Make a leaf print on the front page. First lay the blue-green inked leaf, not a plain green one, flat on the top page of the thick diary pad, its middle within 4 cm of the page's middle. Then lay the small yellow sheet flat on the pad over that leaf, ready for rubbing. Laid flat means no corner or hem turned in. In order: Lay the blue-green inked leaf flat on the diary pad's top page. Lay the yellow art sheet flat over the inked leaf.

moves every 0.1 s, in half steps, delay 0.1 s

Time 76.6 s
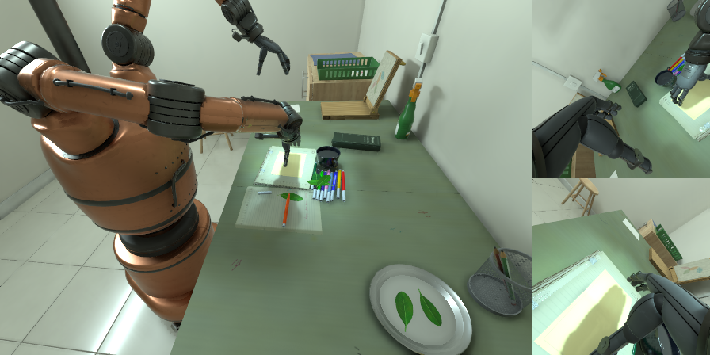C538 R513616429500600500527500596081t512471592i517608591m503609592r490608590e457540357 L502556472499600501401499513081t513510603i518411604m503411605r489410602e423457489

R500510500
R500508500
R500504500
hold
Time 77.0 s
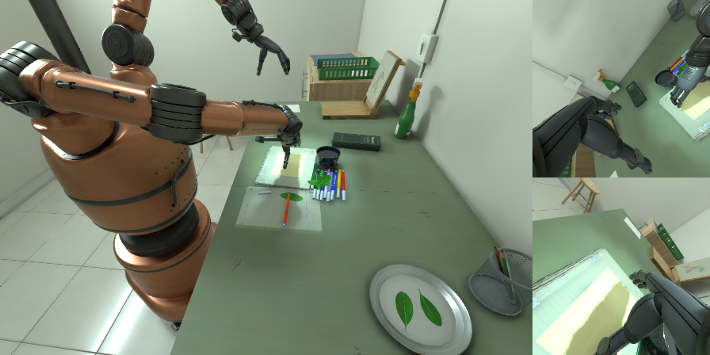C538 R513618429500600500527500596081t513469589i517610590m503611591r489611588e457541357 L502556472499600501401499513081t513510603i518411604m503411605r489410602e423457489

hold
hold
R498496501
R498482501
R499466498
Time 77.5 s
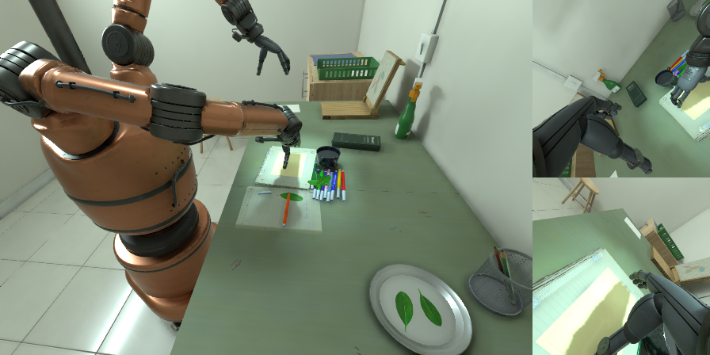C538 R513616429500600500527500596081t513469589i517610590m503611591r489611588e457540357 L502556472499600501401499513081t513510603i518411604m503411605r489410602e423457489

R495446496500502500500
R487430489500506500500
R469426474500512500500
R450432460500520500500
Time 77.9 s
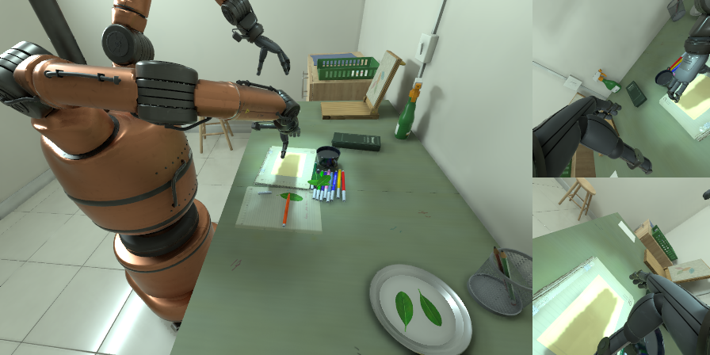C538 R510603426501600500532500595081t513469589i517610590m503611591r489611588e456526350 L503556472499600501401499513081t513510603i518411604m503411605r489410602e423457489

R440436450501524502500
R436440447501526502500
R440444450499526503500e451382480
R444448456499522503500
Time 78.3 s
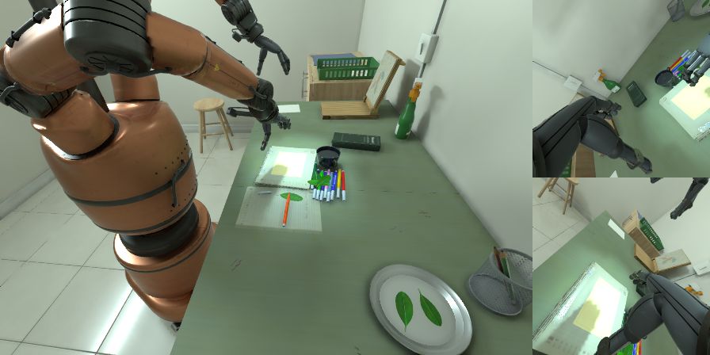C538 R498591415501600500548500588081t513469589i517610590m503611591r489611588e449506343 L502556472499600501401499513081t513510603i518411604m503411605r489410602e423457489

R456462465501516502500
R472474477500512500500
R487488489
R495496499
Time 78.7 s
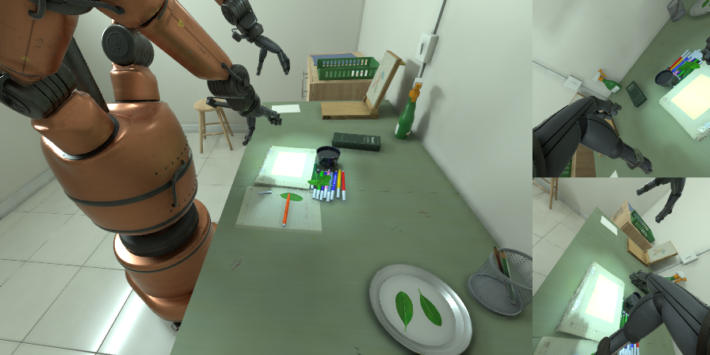C538 R490583408501600500558499581081t513469589i517610590m503611591r489611588e440486344 L502556472499600501401499513081t513510603i518411604m503411605r489410602e423458489

hold
hold
hold
hold
hold
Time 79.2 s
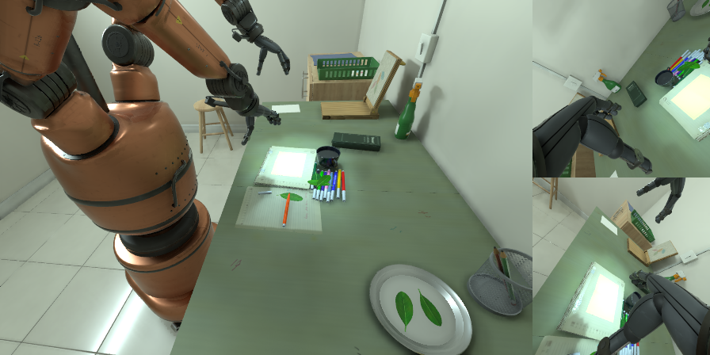C538 R490583408500600500558500581081t513469589i517610590m503611591r489611588e440485345 L502556472499600501401499513081t513510603i518411604m503411605r489410602e423458489

R501500502
hold
hold
hold
hold
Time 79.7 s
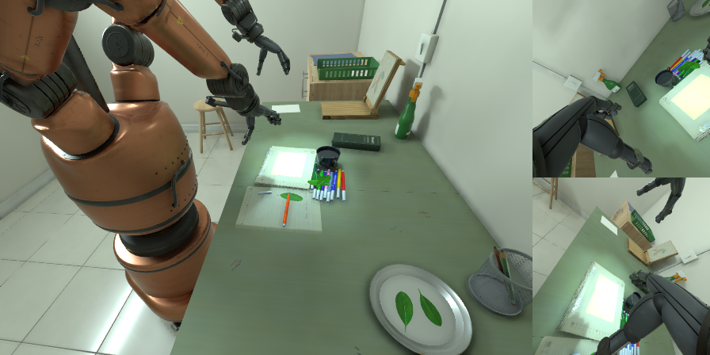C538 R490583408500600500558500581081t513469589i517610590m503611591r489611588e440485345 L502556472499600501401499513081t513510603i518411604m503411605r489410602e423458489

hold
hold
hold
hold
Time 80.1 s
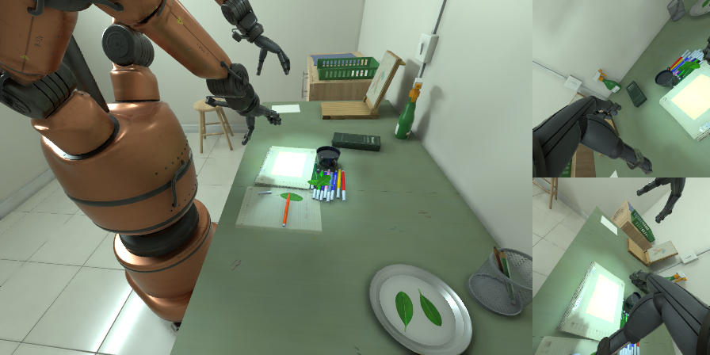C538 R490583408500600500558500581081t513469589i517610590m503611591r489611588e440485345 L502556472499600501401499513081t513510603i518411604m503411605r489410602e423458489

hold
hold
hold
hold
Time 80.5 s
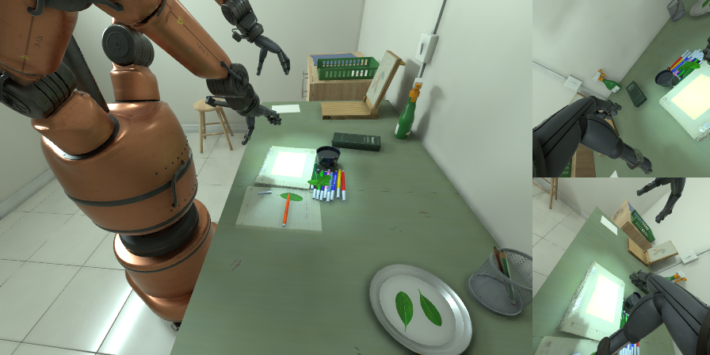C538 R490583408500600500558500581081t513469589i517610590m503611591r489611588e440485345 L502556472499600501401499513081t513510603i518411604m503411605r489410602e423458489

done
